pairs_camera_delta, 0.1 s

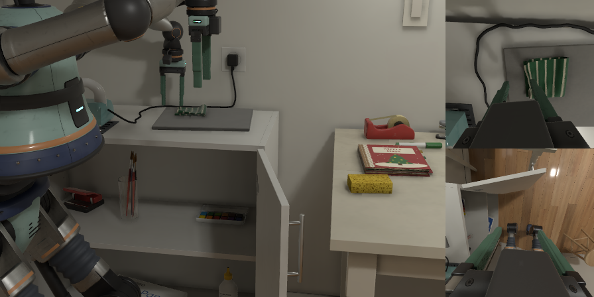R -45 -156 1340, 1 95 30, -19 30 -94, 80. L -166 -154 1989, -3 95 30, 100 4 -3, 46. Camera 1305, -1 -95 -30

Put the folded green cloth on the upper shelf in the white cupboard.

R: position x=+0 y=+0 z=+0 | L: position x=+16 y=-20 z=-7 rotation rx=+4.0 ry=+0.1 rz=-0.4 grip=+3
